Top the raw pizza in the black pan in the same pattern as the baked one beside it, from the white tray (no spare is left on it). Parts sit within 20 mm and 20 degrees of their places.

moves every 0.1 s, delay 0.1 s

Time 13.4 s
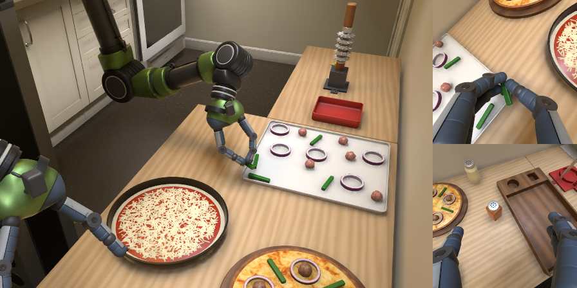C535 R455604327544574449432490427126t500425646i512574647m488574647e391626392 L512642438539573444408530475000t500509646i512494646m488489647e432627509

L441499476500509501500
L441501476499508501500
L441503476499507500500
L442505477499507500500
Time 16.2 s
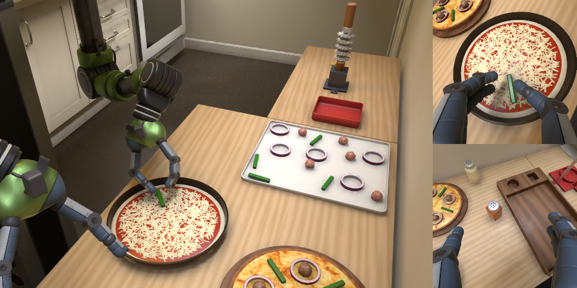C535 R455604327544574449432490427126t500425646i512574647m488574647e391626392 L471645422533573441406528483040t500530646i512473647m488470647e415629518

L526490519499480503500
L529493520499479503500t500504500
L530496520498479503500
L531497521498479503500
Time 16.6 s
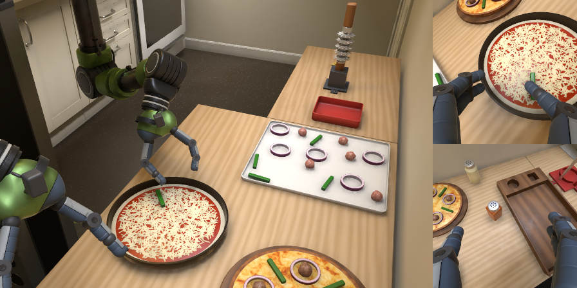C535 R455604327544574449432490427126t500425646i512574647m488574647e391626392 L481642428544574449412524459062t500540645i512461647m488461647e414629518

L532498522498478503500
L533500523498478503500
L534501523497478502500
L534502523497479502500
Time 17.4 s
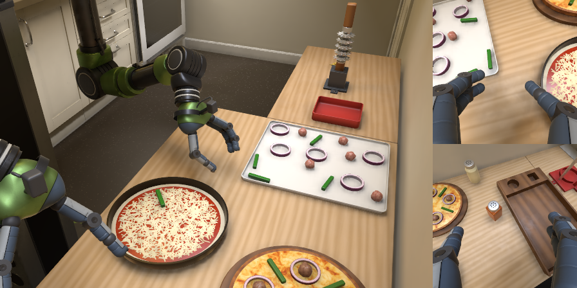C535 R455604327544574449432490427126t500425646i512574647m488574647e391626392 L507643445559575472443514419062t500540645i512461647m488461647e415629518

L542508529497480501500
L541509528497482501500
L534508523498487500500
L525506518499491500500
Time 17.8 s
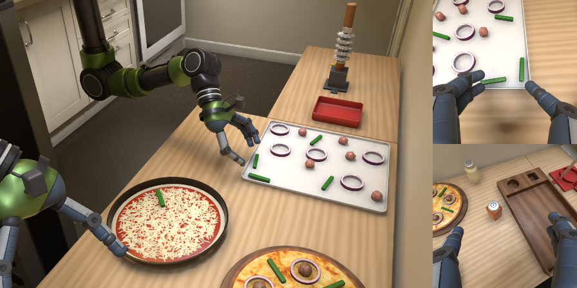C535 R455604327544574449432490427126t500425646i512574647m488574647e391626392 L522647455563576483462511408062t500540645i512461647m488461647e419629516

L514503511
L506501505
hold
hold
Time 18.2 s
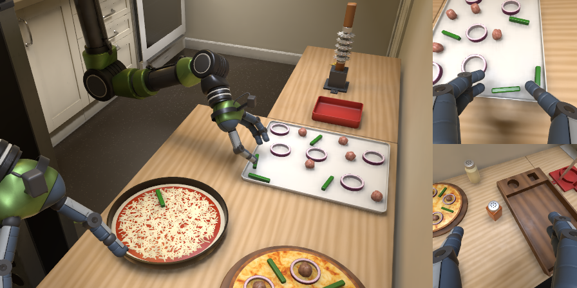C535 R455604327544574449432490427126t500425646i512574647m488574647e391626392 L526648457564575485466510407062t500540645i512461647m488461647e421629515

hold
L499501501
L499503501
L499505501
L499506500
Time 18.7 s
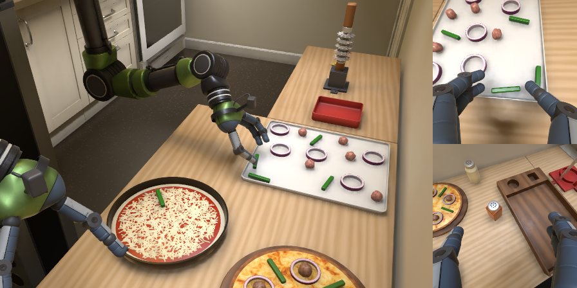C535 R455604327544574449432490427126t500425646i512574647m488574647e391626392 L526649457564575485466511407062t500540645i512461647m488461647e420629516

L500507500500499500500
L500507500
L500506501
L499506501
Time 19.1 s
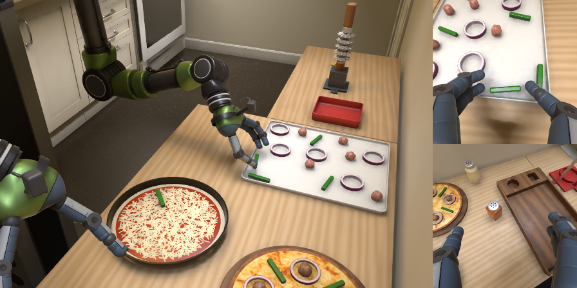C535 R455604327544574449432490427126t500425646i512574647m488574647e391626392 L526651457564576486467511406062t500540645i512461647m488461647e420629516

L499506501
L499507501
L499506500
L500506500
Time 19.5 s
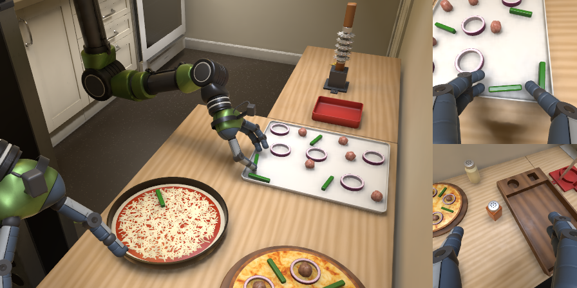C535 R455604327544574449432490427126t500425646i512574647m488574647e391626392 L526654457564576486467511406062t500540645i512461647m488461647e419629516

L500505500
hold
hold
Lt500501500
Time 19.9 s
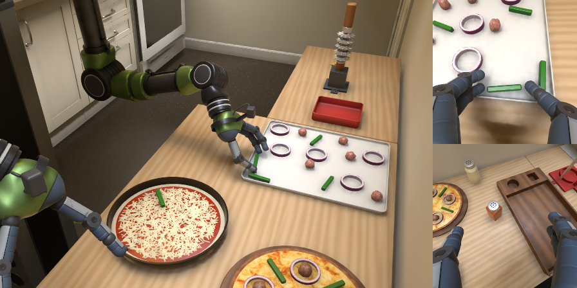C535 R455604327544574449432490427126t500425646i512574647m488574647e391626393 L526655457564575485467510406062t500540645i512461647m488461647e419629516

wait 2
Lt500493501i500507500m500507500
Lt500499500i500501500m500501500
Lt500495499i500503499m500503499
Lt500495499i500503499m500503499
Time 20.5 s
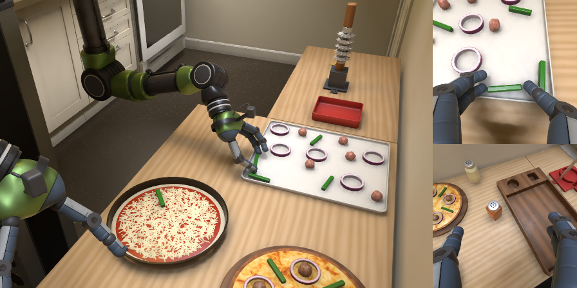C535 R455604327544574449432490427126t500425646i512574647m488574647e391626392 L526655457564575485466510406056t500538645i512464647m488464647e419629516

hold
L499501502t500496500m500503500
Li500502500m500504500
Lt500497500i500502500
Lt500497500m500505500
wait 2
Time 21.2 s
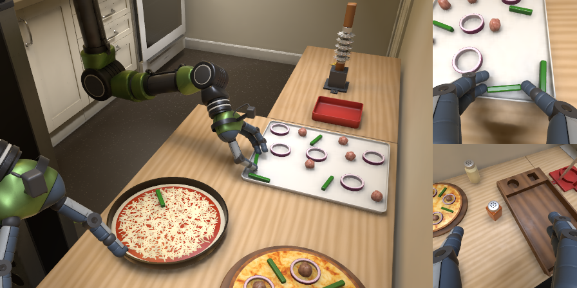C535 R455604327544574449432490427126t500425646i512574647m488574647e391626392 L526655457564575486467511406050t500534645i512468646m488465647e419629516

L499493501
L498486500
L492477494500504500500
L484475487500510500500t500496500i500502500
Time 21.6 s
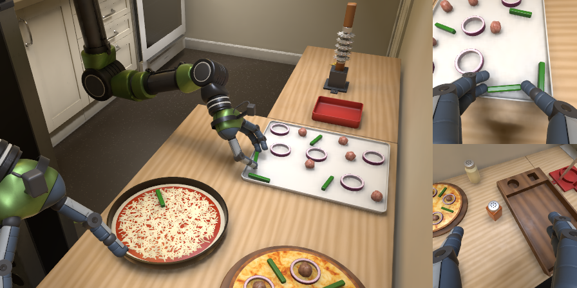C535 R455604327544574449432490427126t500425646i512574647m488574647e391626392 L525650456564576484464511407049t500534645i512468646m488466647e420629516

L473477478500516500500
L465482470500520500500
L458487464500522500500m500506499
L455490460499523500500
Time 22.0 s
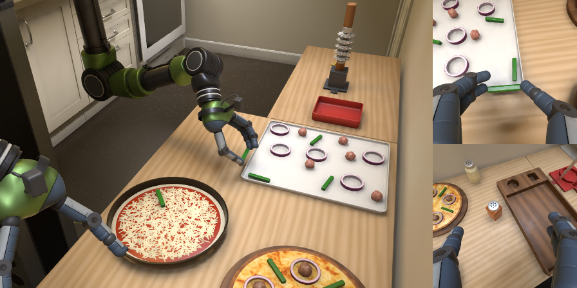C535 R455604327544574449432490427126t500425646i512574647m488574647e391626392 L514644446559575472446511417048t500533645i512470646m488465647e419629516

L452493458499523500500
L451494458500523500500
L451497457500523501500
L451498457500522501500
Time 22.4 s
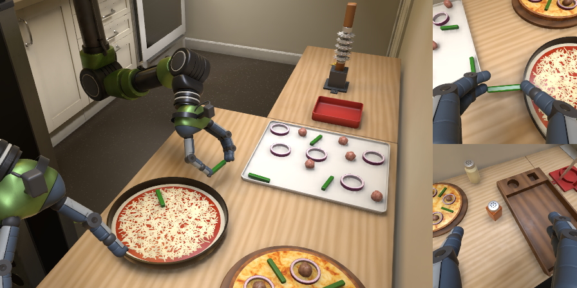C535 R455604327544574449432490427126t500425646i512574647m488574647e391626392 L497642431549575456425511435048t500533645i512470646m488466647e418629515

L451500456499521501500
L451501457499520500500
L451503457499519500500
L451504457500518500500
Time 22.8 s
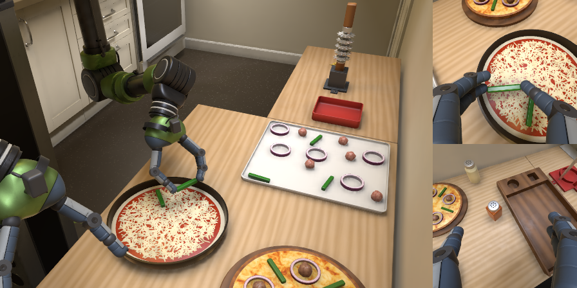C535 R455604327544574449432490427126t500425646i512574647m488574647e391626392 L477643413535575444410511458048t500533645i512470646m488466647e420629513

L453505459500515501500
L457506462500513501500
L465506470499509501500
L474505478499506500500
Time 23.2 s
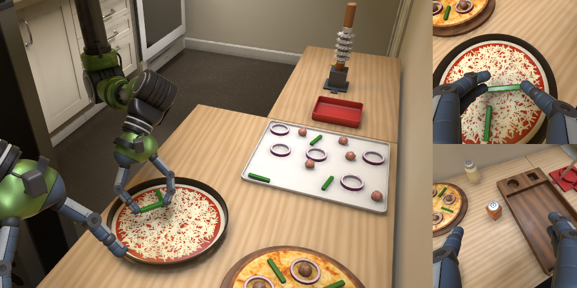C535 R455604327544574449432490427126t500425646i512574647m488574647e391626392 L464645400527576441405511470048t500533645i512470646m488466647e421628508

L485502488499503500500
L493501495500502500500
hold
hold
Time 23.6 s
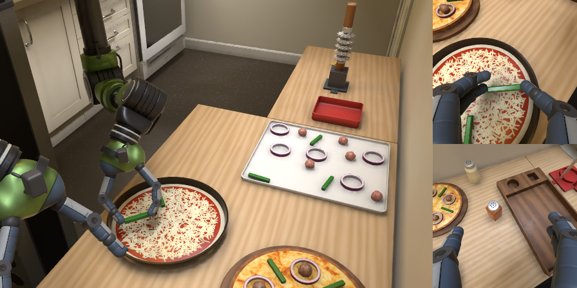C535 R455604327544574449432490427126t500425646i512574647m488574647e391626392 L460646397525576440404511473048t500533645i512470646m488466647e421628507

hold
hold
L500499502
L501499502
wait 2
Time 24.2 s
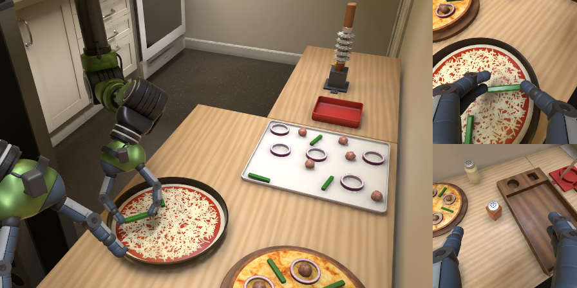C535 R455604327544574449432490427126t500425646i512574647m488574647e391626392 L460646397525576440404511473048t500533645i512470646m488466647e422628507

hold
L499506501
L498512501
L498516502
L498515502
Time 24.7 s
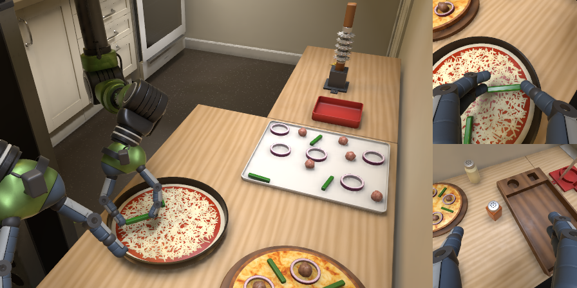C535 R455604327544574449432490427126t500425646i512574647m488574647e391626392 L460648397525576440404511473048t500533645i512470646m488466647e421628507

L499511502
L499507501m500504499
Lt500499500m500501500
L500499501t500501500i500499500m500499500
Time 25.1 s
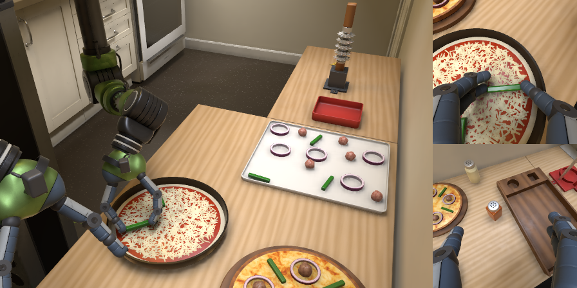C535 R455604327544574449432490427126t500425646i512574647m488574647e391626392 L460652397525576440404511473048t500533645i512470646m488466647e420628508

L500497501t500502500i500497500m500498500
L500495501t500504500i500496500m500497500
L499490501t500505500i500495500m500496500
L501484502i500495500
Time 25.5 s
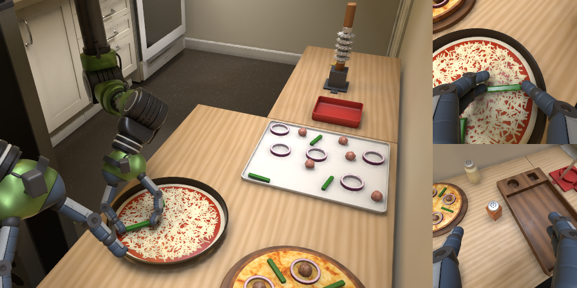C535 R455604327544574449432490427126t500425646i512574647m488574647e391626392 L460651397525576440404511473053t500536645i512467646m488463647e421628508

L511480505500497500500t500504500i500494501m500498500
L524479510500495500500
L538482515500492500500
L549486519500490500500
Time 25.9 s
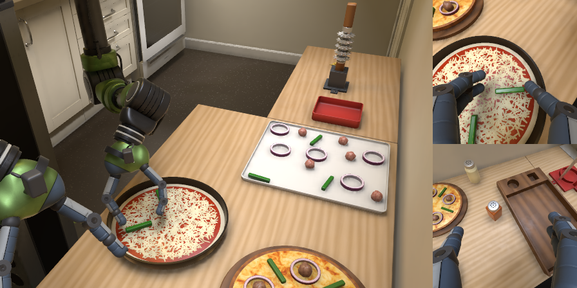C535 R455604327544574449432490427126t500425646i512574647m488574647e391626392 L465645399527576441405510470062t500540645i512462647m488461647e423628506

L557491521500489500500
L560494523500489500500
L561497523500490499500
L561498523500490499500
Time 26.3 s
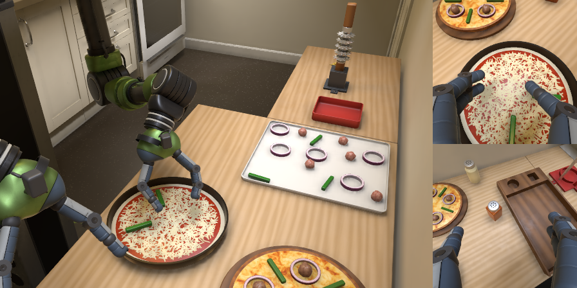C535 R455604327544574449432490427126t500425646i512574647m488574647e391626392 L486642406534576444410510458062t500541645i512461647m488461647e428627504

L561500523500490500500
L561500523500490500500
L561501524500490499500
L561501524500490499500
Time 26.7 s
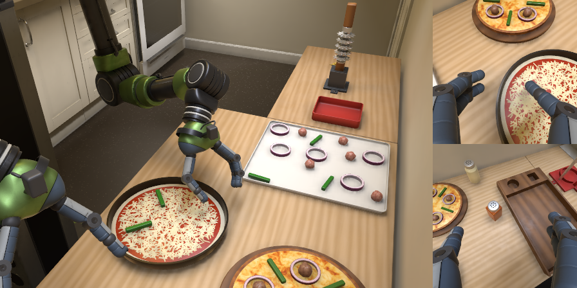C535 R455604327544574449432490427126t500425646i512574647m488574647e391626392 L510642415541576449416510446062t500541645i512461647m488461647e436625502

L561502523500491499500
L561503523500491500500
L560504523500492500500
L560505523500492500500
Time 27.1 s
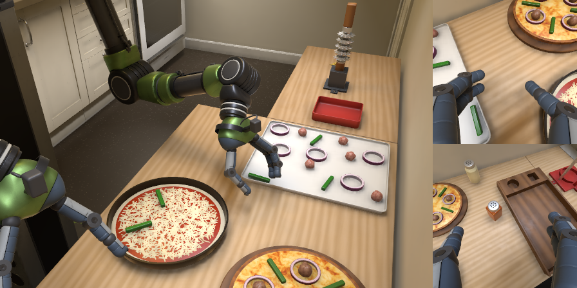C535 R455604327544574449432490427126t500425646i512574647m488574647e391626392 L533643423547576454422510438062t500541645i512461647m488461647e447621500

L560505523500492499500
L560506523500493499500
L557506522500494499500
L553506521500495500500
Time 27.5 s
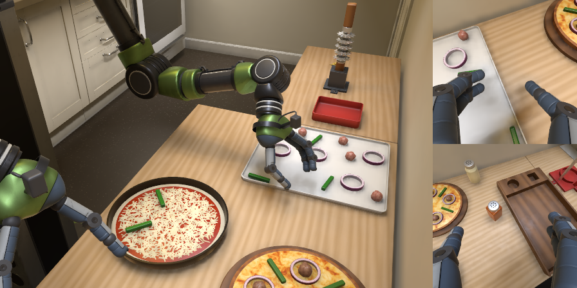C535 R455604327544574449432490427126t500425646i512574647m488574647e391626393 L554646431551575458428510431062t500541645i512461647m488461647e460615499

L542505517501496500500
L531503513
L517502508
L507500503500499499500
